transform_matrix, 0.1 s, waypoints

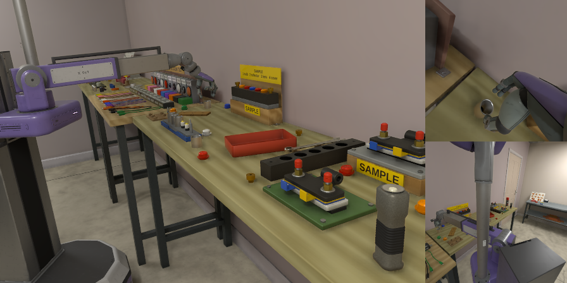R 690 510 70, 0 0 -100, 84 54 0, 52, tips 15 14 122, 23 81 123, 6 81 123, -8 31 78, -18 32 70. Base. Camera 1025 -1361 387, -17 94 -29, 99 15 -8
matrix: -0.538 0.843 0.000 0.690 0.843 0.538 -0.001 0.510 0.000 0.000 -1.000 0.070; gripper: 0.052; thumb: 0.015 0.014 0.122; index: 0.023 0.081 0.123; middle: 0.006 0.081 0.123; ring: -0.008 0.031 0.078; little: -0.018 0.032 0.070
base: 0.000 0.000 0.000

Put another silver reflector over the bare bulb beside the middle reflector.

matrix: -0.537 0.844 -0.002 0.690 0.844 0.537 -0.002 0.510 0.000 -0.003 -1.000 0.056; index: 0.023 0.080 0.123; middle: 0.006 0.080 0.123; little: -0.018 0.033 0.071
base: 0.000 -0.001 0.000
